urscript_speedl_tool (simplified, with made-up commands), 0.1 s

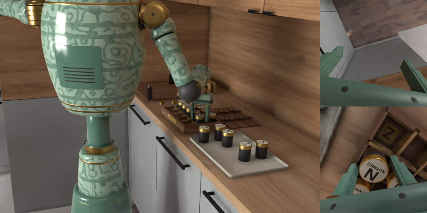R 193 611 1779, 1 100 -1, -89 2 45, 62. L -530 311 2082, 0 100 0, -98 0 20, 110. Base. Camera 674, 0 30 95, 100 -1 0

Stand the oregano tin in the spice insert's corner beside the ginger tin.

right: speedl(in_tool([0.000, -0.003, -0.022, 0.00, 0.00, 0.00]), a=5)
right: rq_move(112)
left: speedl(in_tool([0.000, 0.000, 0.000, 0.00, 0.00, 0.00]), a=5)
left: rq_move(0)
set_base([0.000, 0.000, 0.00])
